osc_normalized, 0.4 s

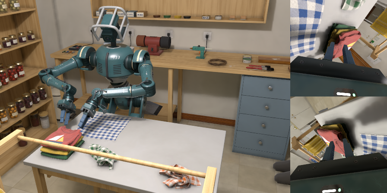R 593 -74 887, 75 20 -64, -67 20 -72, 27. L 597 42 884, 75 -17 -64, 67 21 72, 26. Base. Camera 1735 842 1661, -86 -31 -41, -33 94 -2

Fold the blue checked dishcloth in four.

[-0.089, -0.066, 0.166, -0.033, 0.224, 0.049, 0.46, -0.088, 0.040, 0.165, 0.016, 0.227, -0.041, 0.47, 0.000, 0.000, 0.000]
